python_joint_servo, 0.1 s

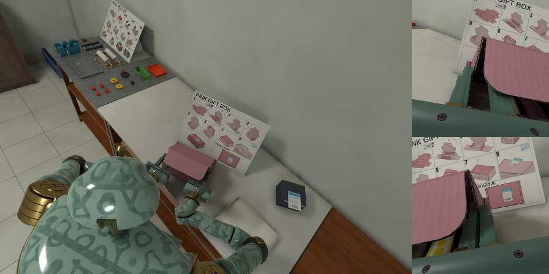R joints 60 31 -93 120 -5 -112 130, 528 -97 110, 100 -2 -4, -2 -100 -1, 2. L joints 53 34 -87 124 -13 -103 123, 515 98 119, 100 -4 -2, -4 -100 3, 24. Torso joints 246. Base. Camera 9 -158 981, 63 13 -76, 39 -90 17
right.servo_j([1.044, 0.547, -1.623, 2.088, -0.082, -1.953, 2.274])
right.gripper.move(0.002)
left.servo_j([0.933, 0.601, -1.523, 2.159, -0.234, -1.799, 2.141])
left.gripper.move(0.024)
torso.move(0.246)
base.move(0.000, 0.000, 0.000)

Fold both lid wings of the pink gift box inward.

right.servo_j([1.046, 0.545, -1.621, 2.088, -0.074, -1.956, 2.267])
right.gripper.move(0.000)
left.servo_j([0.920, 0.661, -1.523, 2.273, -0.176, -1.837, 2.114])
left.gripper.move(0.016)
torso.move(0.245)
